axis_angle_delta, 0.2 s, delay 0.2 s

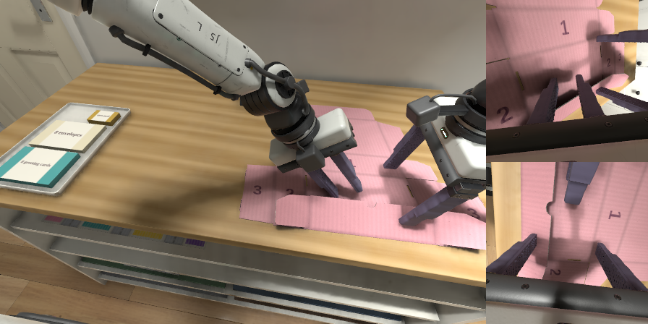R 436 -238 37, 11 0 -99, 99 3 11, 111. L 431 -138 28, 3 -65 -76, 0 -76 65, 34. Base. Head 10 48. Camera 144 15 383, 66 12 -74, 17 -98 0

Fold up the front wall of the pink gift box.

right position: 0.5 -0.1 -1.7; rotation: 0.05 -1.00 -0.07 1.7; gripper: 11.0
left position: -0.3 0.2 0.4; rotation: 0.28 0.87 -0.40 1.3; gripper: 3.6
base: 0.0 0.0 0.0
head: -0.1 -0.2
